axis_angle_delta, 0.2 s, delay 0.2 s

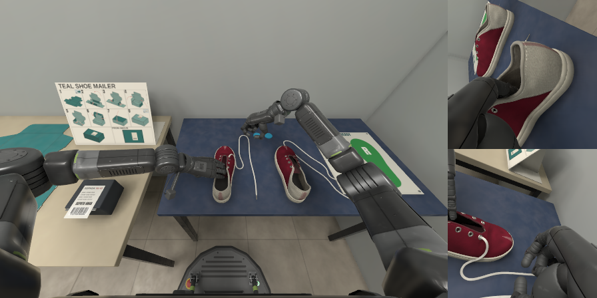R 556 -121 151, -7 5 -100, 47 88 1, 5, tips 17 32 106, 18 62 108, 6 44 74, -10 40 66, -21 39 60. L 432 63 55, 42 -4 -91, 9 100 0, 96, tips 15 13 123, 21 -106 124, 4 -106 125, -13 -107 122, -28 -105 102. Base. Head 0 46. Camera 100 0 602, 66 0 -76, 0 -100 0

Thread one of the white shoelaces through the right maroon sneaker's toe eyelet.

right position: -0.2 1.2 -1.1; rotation: 0.42 0.67 -0.61 8.5; gripper: 0.6; index: 0.0 0.0 0.0; middle: 0.0 0.0 0.0; ring: 0.0 0.0 0.0; little: 0.0 0.0 0.0
left position: 0.0 0.0 0.0; thumb: 0.0 0.0 0.0; index: 0.0 -0.1 0.0; middle: 0.1 0.0 0.0; ring: 0.0 0.0 0.0; little: 0.0 0.0 0.0
base: 0.0 0.0 0.0
